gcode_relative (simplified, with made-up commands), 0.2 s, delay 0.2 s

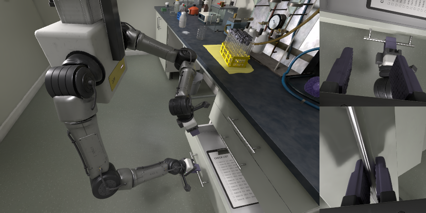R 511 -182 508, 83 24 -50, -48 -14 -87, 12. L 453 -111 772, 45 13 -88, 27 -96 0, 52. Base. Camera 331 -576 1320, -6 74 -67, 100 10 1

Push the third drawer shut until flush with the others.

T1 G91 G1 X39.5 Y11.5 Z0.0 A0.0 B0.0 C0.0 S1.2
